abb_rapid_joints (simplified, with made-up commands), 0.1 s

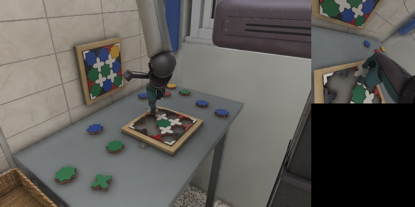R joints -12 79 1 114 45 -46 15, 413 -10 66, 0 0 -100, 72 -70 0, 13, tips 15 28 124, 15 67 125, 6 45 63, -10 43 56, -22 42 51. Torso joints 975. Base. Camera -7 540 449, 52 -71 -47, -81 -59 -1
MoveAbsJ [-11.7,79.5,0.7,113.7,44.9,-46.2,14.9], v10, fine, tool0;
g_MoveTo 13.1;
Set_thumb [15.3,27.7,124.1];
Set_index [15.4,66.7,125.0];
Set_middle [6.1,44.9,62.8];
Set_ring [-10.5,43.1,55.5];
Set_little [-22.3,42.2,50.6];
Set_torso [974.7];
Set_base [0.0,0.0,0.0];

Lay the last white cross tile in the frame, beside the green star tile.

MoveAbsJ [-16.6,82.0,4.7,113.8,51.2,-49.3,15.7], v300, fine, tool0;
g_MoveTo 0.0;
Set_thumb [16.0,40.5,120.4];
Set_index [17.2,53.1,121.2];
Set_middle [6.1,45.0,62.8];
Set_ring [-10.2,42.5,55.8];
Set_little [-21.9,42.2,50.5];
